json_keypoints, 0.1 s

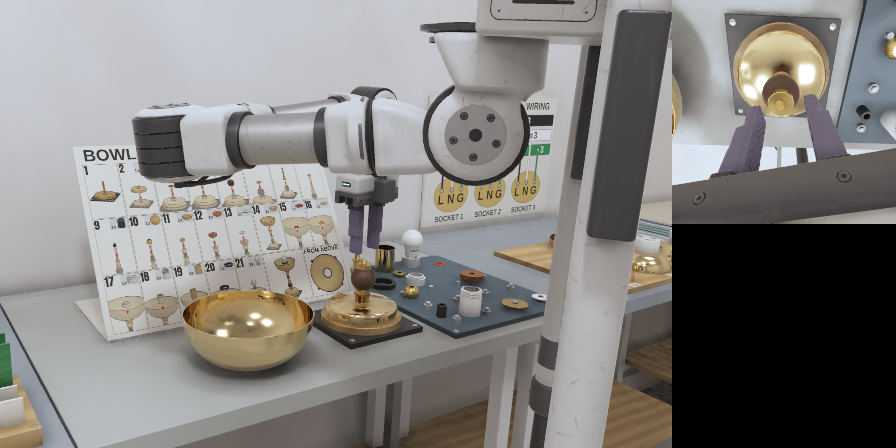R 429 -316 133, 0 0 -100, -40 -92 0, 36. Base. Camera 179 738 425, 27 -93 -23, -96 -28 4
{"arm": {"points": [428.7, -314.9, 252.7, 440.2, -289.9, 132.6, 417.8, -341.1, 132.8]}, "base": [0.0, 0.0, 0.000]}

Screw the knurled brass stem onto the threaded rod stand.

{"arm": {"points": [433.3, -331.1, 265.6, 445.0, -313.7, 145.6, 422.1, -348.8, 145.6]}}
